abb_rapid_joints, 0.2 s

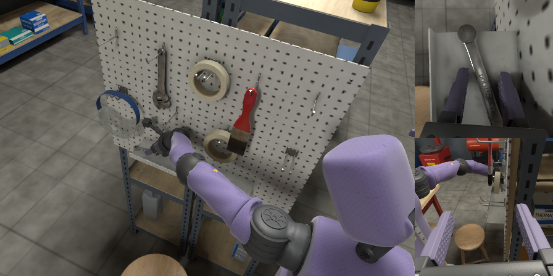R joints 74 38 -21 86 -44 85 -39, 349 -92 381, -16 99 -7, 99 16 4, 68. L joints 82 70 -112 46 -117 46 83, 329 611 15, 10 66 -74, 99 -15 0, 32. Torso joints 397. Camera -303 217 824, 68 21 -70, 39 -91 11
T_ROB_R: MoveAbsJ [74.5,38.2,-20.7,85.7,-44.1,85.4,-39.4], vmax, fine, tool0;
T_ROB_R: g_MoveTo 68.0;
T_ROB_L: MoveAbsJ [82.0,69.6,-112.3,46.5,-116.7,46.5,82.8], vmax, fine, tool0;
T_ROB_L: g_MoveTo 32.4;
Set_torso [397.1];

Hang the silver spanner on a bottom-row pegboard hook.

T_ROB_R: MoveAbsJ [74.6,38.2,-20.7,85.6,-44.1,85.4,-39.4], vmax, fine, tool0;
T_ROB_L: MoveAbsJ [82.1,69.7,-112.4,46.7,-116.7,46.6,82.9], vmax, fine, tool0;
T_ROB_L: g_MoveTo 1.4;
